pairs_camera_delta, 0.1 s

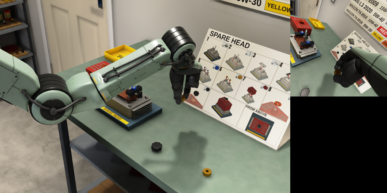R 111 -1 1147, 0 85 53, 38 -49 78, 16, tips 19 38 148, 31 73 149, 8 74 149, -14 52 67. Base. Camera 785, 0 -85 -53

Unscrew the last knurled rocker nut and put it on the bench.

position x=+31 y=+38 z=-12 rotation rx=-0.1 ry=+5.8 rz=+3.0 grip=-15 thumb thumb_x=+2 thumb_y=+22 thumb_z=-7 index index_x=-2 index_y=-11 index_z=-3 middle middle_x=-1 middle_y=-10 middle_z=-4 ring ring_x=+0 ring_y=+0 ring_z=+0
